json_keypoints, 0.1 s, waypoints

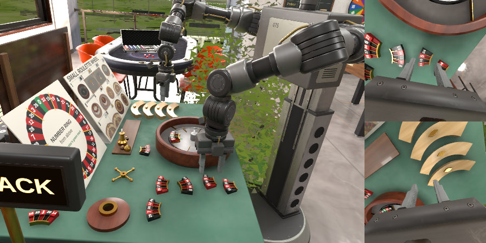R 557 -222 117, 0 0 -100, -64 -77 0, 41. L 569 267 59, 0 0 -100, -97 24 0, 49. Base. Camera 941 837 557, -37 -81 -45, -92 38 6
{"right": {"points": [557.5, -221.6, 237.5, 576.9, -198.4, 117.4, 537.9, -245.0, 117.5]}, "left": {"points": [569.0, 267.0, 178.9, 535.5, 274.9, 58.8, 602.8, 258.6, 58.9]}, "base": [0.0, 0.0, 0.000]}

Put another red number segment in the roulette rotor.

{"right": {"points": [557.6, -221.2, 237.4, 576.7, -198.1, 117.3, 538.3, -245.1, 117.5]}, "left": {"points": [569.1, 267.0, 175.6, 535.6, 275.0, 55.6, 602.8, 258.6, 55.7]}}
